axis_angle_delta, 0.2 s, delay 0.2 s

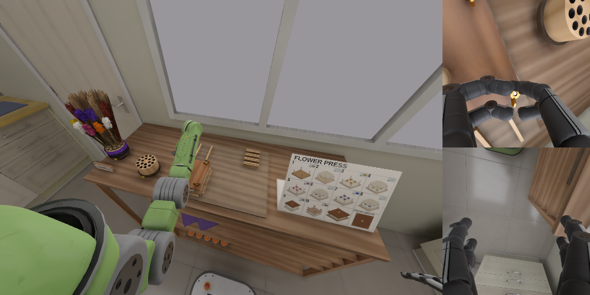R 236 -553 153, 0 0 -100, 98 22 0, 126, tips 18 -74 147, 18 74 147, -18 74 147, -18 -74 147. L 606 395 104, -1 42 -91, 38 84 39, 0, tips 0 -5 144, 18 -11 108, -18 -11 108, -18 11 109. Base. Camera 112 19 752, 69 18 -70, 25 -97 0

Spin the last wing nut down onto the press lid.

right position: 0.0 0.0 0.0; index: 0.0 0.0 0.0; middle: 0.0 0.0 0.0; ring: 0.0 0.0 0.0
left position: 2.0 1.0 0.0; rotation: 0.96 0.01 -0.29 0.1; thumb: 0.0 0.8 0.3; index: 0.0 0.0 0.0; middle: 0.0 0.0 0.1; ring: 0.0 0.0 0.0
base: 0.0 0.0 0.0
